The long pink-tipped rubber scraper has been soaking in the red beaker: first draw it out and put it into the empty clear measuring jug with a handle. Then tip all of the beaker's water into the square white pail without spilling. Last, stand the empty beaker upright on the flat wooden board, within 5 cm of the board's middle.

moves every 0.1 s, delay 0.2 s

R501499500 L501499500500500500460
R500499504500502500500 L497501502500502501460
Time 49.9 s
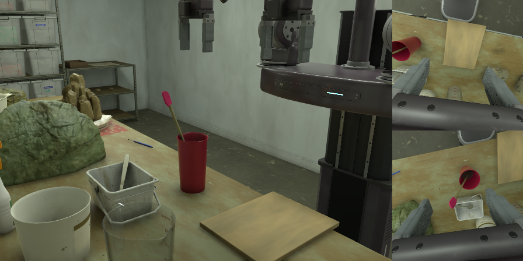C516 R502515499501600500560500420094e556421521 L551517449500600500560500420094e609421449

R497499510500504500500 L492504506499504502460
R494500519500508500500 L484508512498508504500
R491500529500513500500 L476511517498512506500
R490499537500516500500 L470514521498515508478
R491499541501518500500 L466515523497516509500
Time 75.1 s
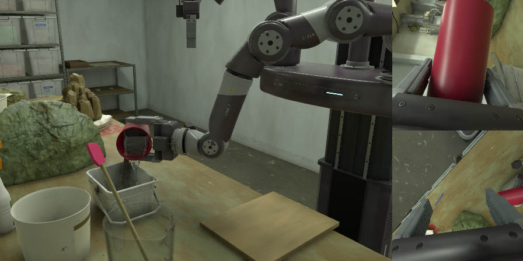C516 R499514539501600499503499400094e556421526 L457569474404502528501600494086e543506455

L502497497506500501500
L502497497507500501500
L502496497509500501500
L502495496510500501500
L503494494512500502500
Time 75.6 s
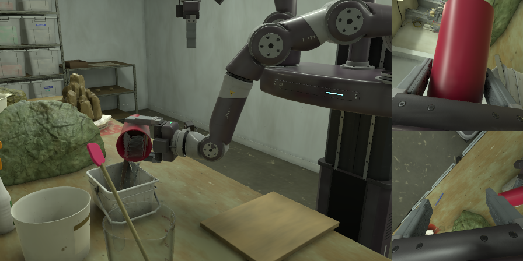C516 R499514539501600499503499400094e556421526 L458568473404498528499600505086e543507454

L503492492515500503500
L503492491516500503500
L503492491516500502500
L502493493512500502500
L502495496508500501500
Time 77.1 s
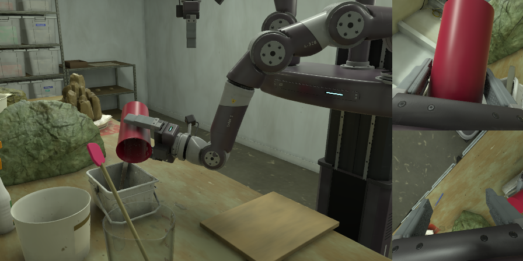C516 R499514539501600499503499400094e556421526 L458564467404484525495591541086e544511452

L501503506489499498500
L501505508486500498500
L500504509484501498500
L501503508483500498500
L503501506482500498500
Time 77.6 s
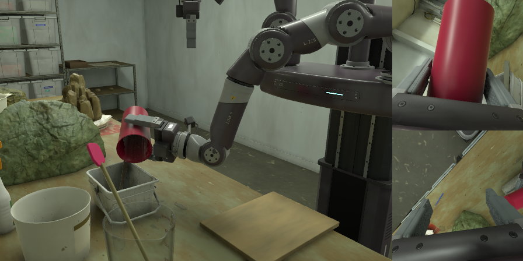C516 R499514539501600499503499400094e556421526 L458566470404491527497597524086e544510453

L506499504482501499500
L514497500482503500500
L522498495483504502500
L527499490483506503500
L531500488483507504500
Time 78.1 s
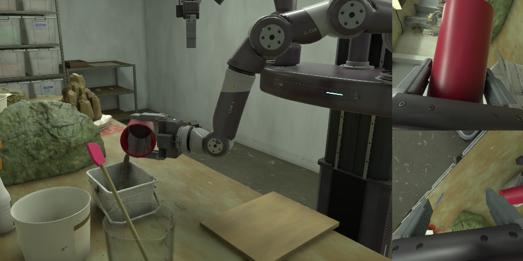C516 R499514539501600499503499400094e556421526 L462567472405502530499600490086e544503453

L533500487484507505500
L533501487484507505500
Re500500500 L534501487484507505500e501493477
L534501486484507505500
L534501486484507505500
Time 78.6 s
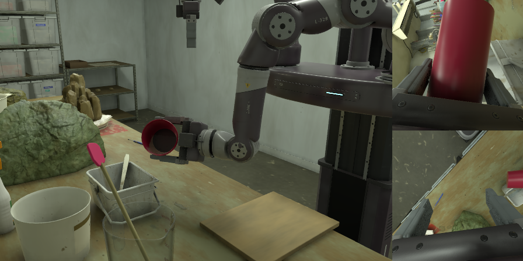C516 R499514539501600499503499400094e556421526 L478567465409505541488591461086e545498444

L534501486484507505500
L534501486484507505500
L535502486484507505500
L535502486484507504500
L534502486484508504500
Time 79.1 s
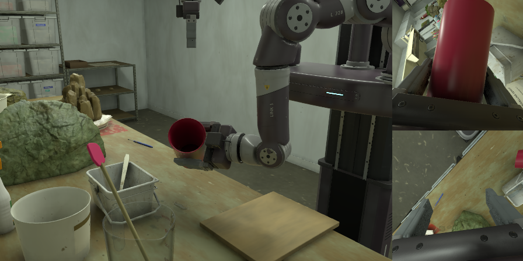C516 R499514539501600499503499400094e556421527 L495568458414511549474574438086e548494431

L534501486484508505500
L534502486483507505500
L534502486483507504500
L535502486484507504500
L535502486484507504500
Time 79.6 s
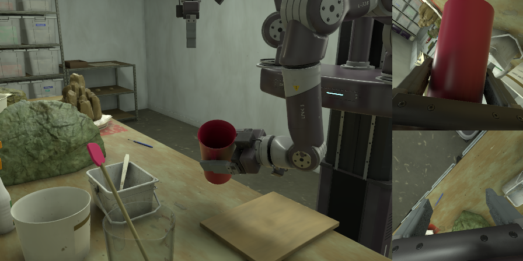C516 R499514539501600499503499400094e556421527 L513570450419520555459549423086e555490416

L534502486484507504500
L534502485484507505500
L534504485484507504500
L533507486484507504500
L531512487485506504500
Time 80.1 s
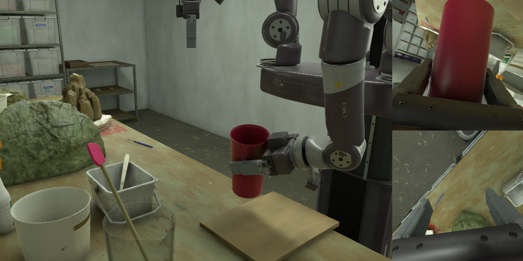C516 R499514539501600499503499400094e556421527 L531571442424530558446520418086e566486402

L525523490488505503500
L517531493492504501500
L509529496496502500500
L503522499498500500500
L501512500
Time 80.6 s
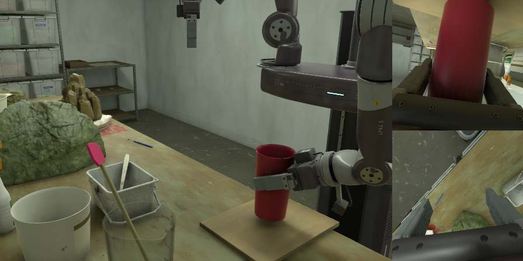C516 R499514539501600499503499400094e556421527 L542580437427538558438500422086e577491392

L501503501
hold
L501501501500500499504
hold
hold
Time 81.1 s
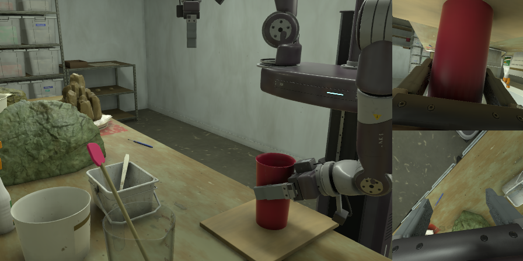C516 R499514539501600499503499400094e556421527 L543586436427538557438499422085e577497391

L501501501
hold
hold
hold
L501501501500500500510
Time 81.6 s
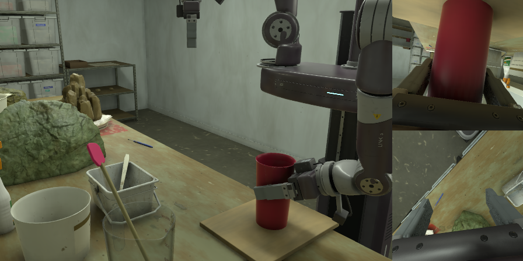C516 R499514539501600499503499400094e556421527 L543586436427538557438499422085e577496391

hold
hold
hold
L504498498
L510495494
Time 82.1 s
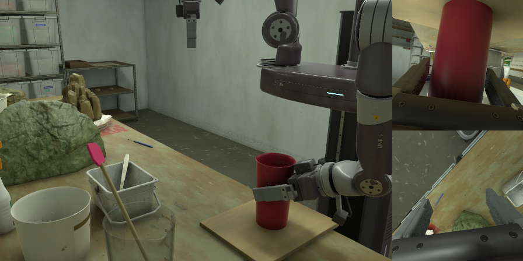C516 R499514539501600499503499400094e556421527 L543586436427538557438499422094e577497391

L517490488
L524485483
L529479480
L530472479
L529468479500500499500
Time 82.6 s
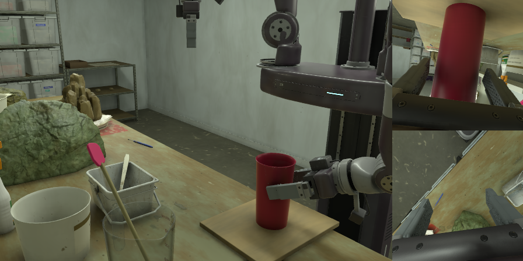C516 R499514539501600499503499400094e556421527 L551581430427538557438499421094e585493386

L528468481
L523472484
L516479489
L510488493
L504495497
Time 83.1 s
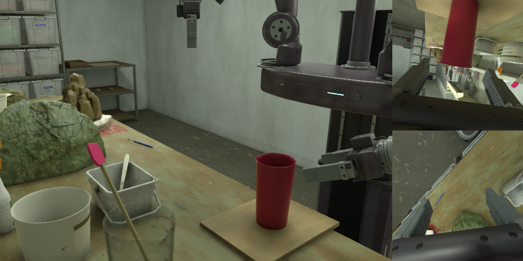C516 R499514539501600499503499400094e556421527 L564566420427539556439499421094e605476381

hold
L500499501
hold
hold
hold
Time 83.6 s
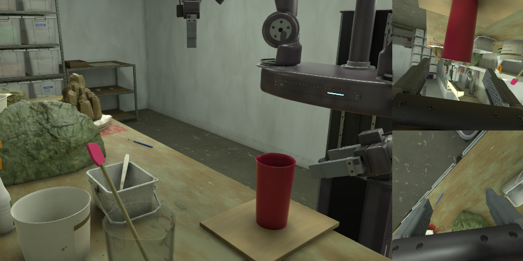C516 R499514539501600499503499400094e556421527 L566564418427539557438499421094e608473381

L500499502
hold
hold
L500500501
hold
